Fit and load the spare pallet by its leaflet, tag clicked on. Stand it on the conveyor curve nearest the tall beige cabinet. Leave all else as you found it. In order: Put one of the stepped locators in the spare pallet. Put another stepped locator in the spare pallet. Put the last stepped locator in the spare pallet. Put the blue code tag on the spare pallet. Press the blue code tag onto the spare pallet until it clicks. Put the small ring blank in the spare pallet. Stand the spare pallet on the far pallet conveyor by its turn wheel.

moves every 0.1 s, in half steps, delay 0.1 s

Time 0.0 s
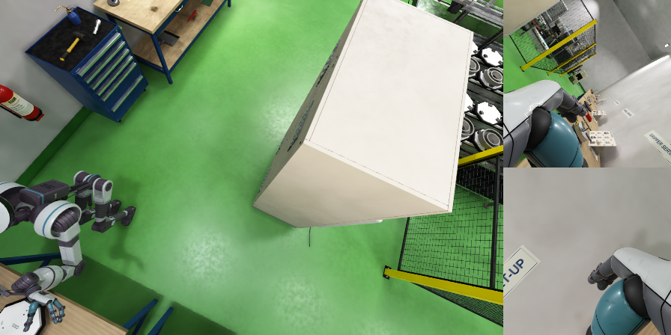C571 R098843155533511406407486466119t521486652i530630654m506630655e046934249 L263849145522496403402501478119t521513652i530370654m506370654e213967198

hold
R500496500e509504494 L500496500
R500488500e531514482 L500488500e506490499
R502478501e549518475 L502478501e509480501
R502468501e557510475 L502468501e509470504
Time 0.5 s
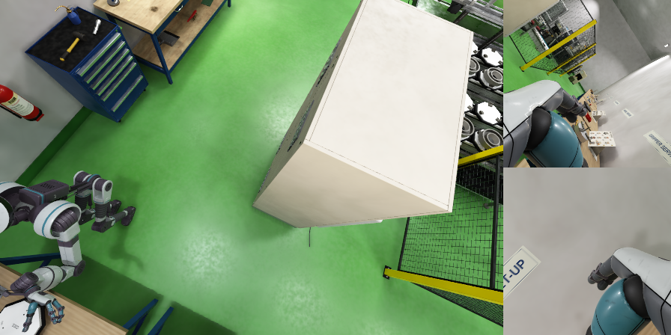C571 R098842156533511406407486466119t521486652i530630654m506630655e049935248 L262847145522495403402501478119t521513652i530370654m506370654e213966197

R501458503e556496476 L501460503e507460504
R499450502e555486474 L501450503e507452500
R500442500e555476469 L499442502e505444492
R501504498 L501504498e500502500
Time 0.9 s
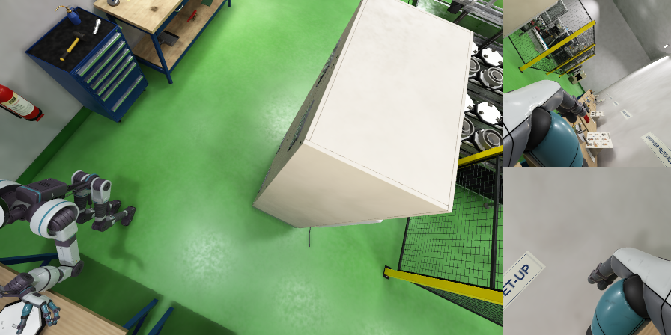C571 R098834157533510406407486466119t521486652i530630654m506630654e059935243 L262840145522496402402501478119t521513652i530370654m506370654e214958197

hold
L504498505
hold
hold
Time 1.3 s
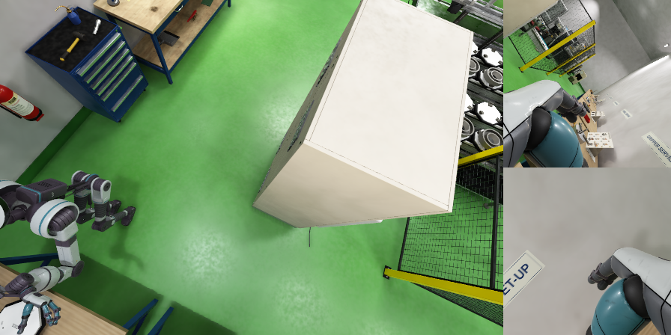C571 R098834156533511406407486466119t521486652i530630654m506630654e059935243 L263840145522496403402501478119t521514652i530370654m506370654e215958197

hold
Re479486510
R500498500e453468525
Re440456535
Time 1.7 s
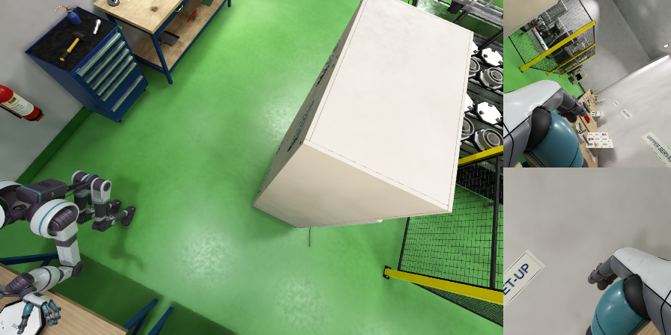C571 R098834156533511406407486466119t521486652i530630654m506630654e058934243 L263840145522496402402501478119t521514652i530370654m506370654e215958197

Re437452538
Re440450538
Re443446537
R500500500e446446536
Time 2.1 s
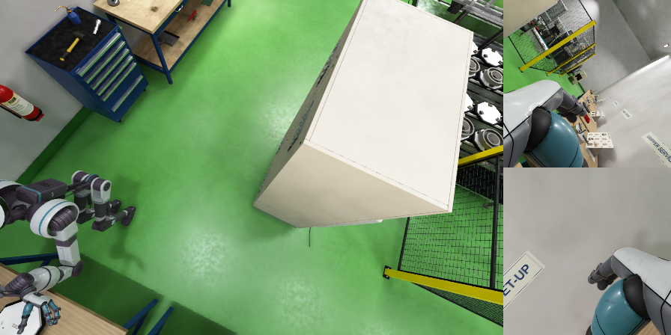C571 R098834156533510406407486466119t521486652i530630654m506630654e045924251 L263840145522496402402501478119t521514652i530370654m506370654e215958198

Re450444537
Re462454530
hold
hold
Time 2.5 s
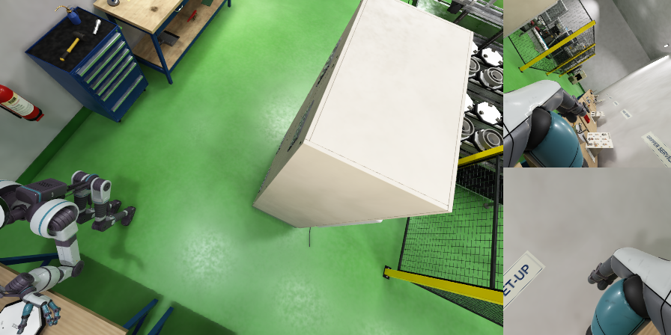C571 R098834156533510406407486466119t521486652i530630654m506630654e036914257 L263840145522495402402501478119t521514652i530370654m506370654e215958198

hold
R500498500
R502492501e512514489 L499492502
R501482503e536530473 L499482502e504484498
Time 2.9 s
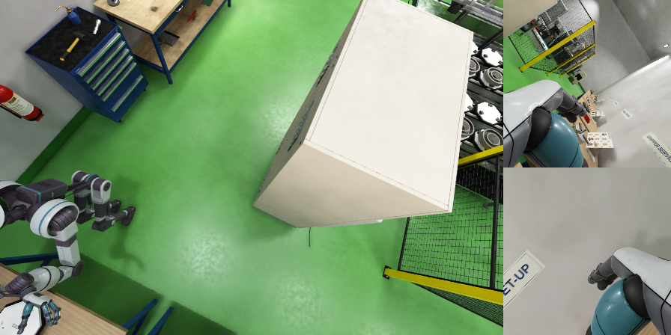C571 R098834156533511406407486466119t521486652i530630654m506630654e035913258 L263840145522496402402501478119t521514652i530370654m506370654e215958198

R502472501499500502500e552532467 L502470501e507472500
R500460500e557520467 L502462501e507462504
R500450500e558506466 L501452503499500502500e504452500
R499442502e559494460 L501442503e503444492
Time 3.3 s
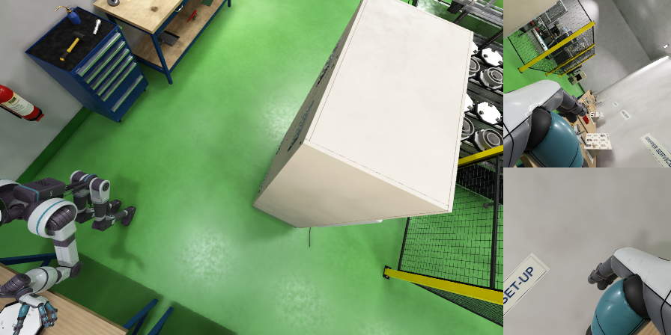C571 R098827156533510406407485465119t521486652i530630654m506630654e044918252 L263833145522495403402501478119t521514652i530370654m506370654e216953197

R500446500e553486465 L502444501e503446492
R500452500e544482476 L500452500e503452499
R500456500e537480483 L500456500e501458506
R502454501e536476485 L500454500e501456506
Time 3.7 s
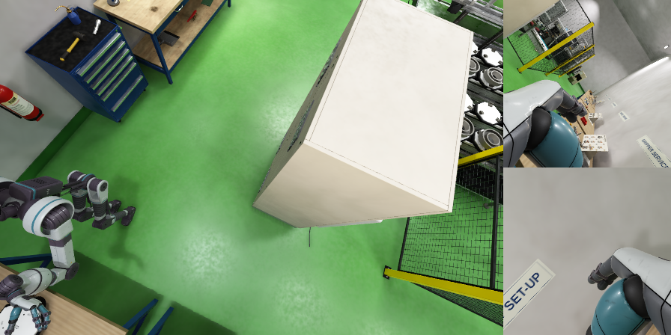C571 R098817157533510406407485465119t521486652i530630654m506630654e055915245 L263823146522495403402500478119t521514652i530370654m506370654e216942196

R502452501e535474487 L500452500e501454506
R502450501e534472488 L500452500498500499500e502454508
R500452500e535472489 L501452503e502454508
R499452502e534472491 L501452503e500454507
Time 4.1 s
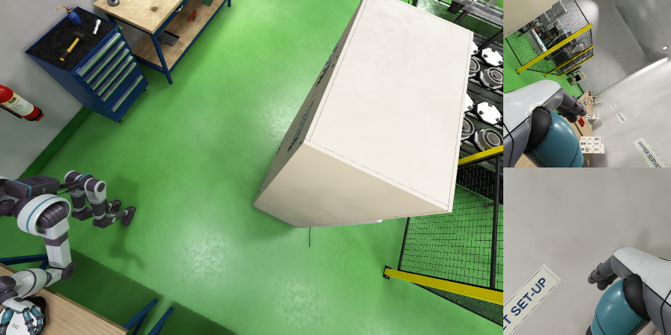C571 R098806157533510406407485465119t521486652i530630654m506630654e062909243 L263812146522494403402501478119t521514652i530370654m506370654e216932197

R500454500e536470492 L501452503e500452507
R502454501e537470495 L500454500e501454510
R500456500498500499500e536470499 L500456500e503454514
R502454501e539470499 L500456500e502454515
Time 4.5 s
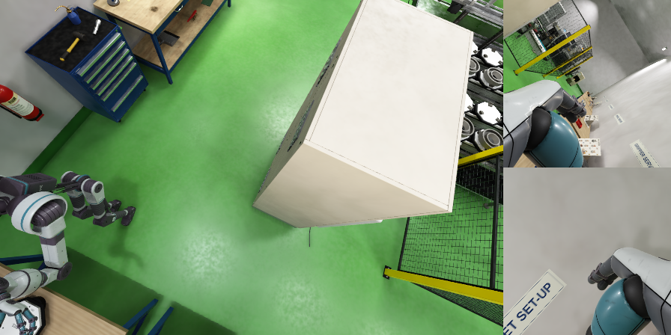C571 R098796157533510406407485465119t521486652i530630654m506630654e069903241 L263802146522494403402501478119t521514652i530370654m506370654e217922199

R500456500e540470500 L500456500e501454517
R500456500e545468500 L500458500e501454520
R500462500e548472502 L500460500e504456524
R501466498e554476504 L500464500e503460528
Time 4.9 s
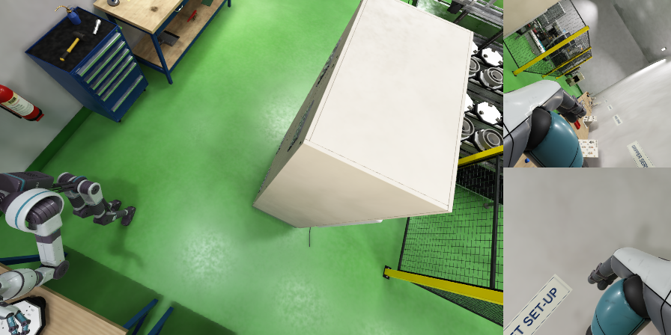C571 R098787157534509406407485465119t521486652i530630654m506630654e077897241 L263793146522494403402501478119t521514652i530370654m506370654e217913202

R499476497502502501500e556482512 L499474497e505468537
R499490494503502499500e559492512 L499488494503500499500e504480538
R497506493e554506504 L499500494e503492525
R497510493e533510497 L499506494
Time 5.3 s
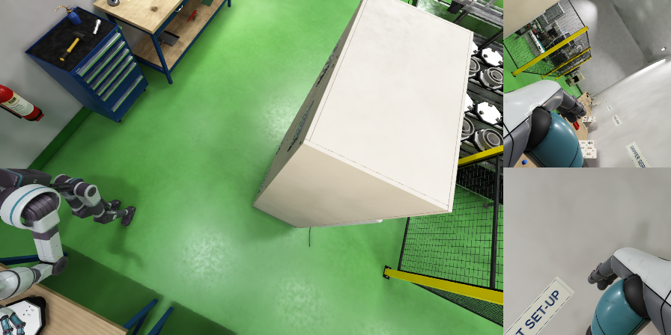C571 R098782157533510406407486466119t521486652i530630654m506630654e088893243 L263789146522495403402501478119t521514652i530370654m506370654e218906209

Re512504493
hold
R501494503500500500500
hold
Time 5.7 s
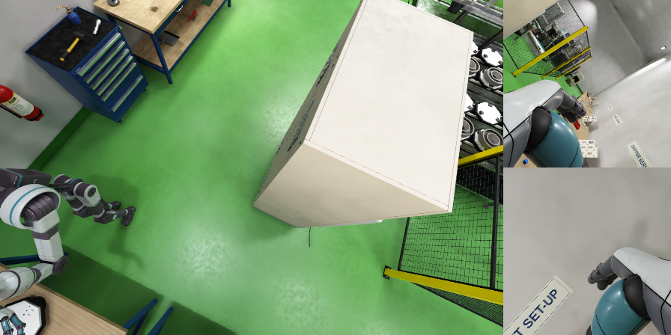C571 R098784156533510406407486466119t521486652i530630654m506630654e093894242 L263790145522495403402501478119t521514652i530370654m506370654e218907210

L501498503 B500502499
B500505499
B501509499
B501514498
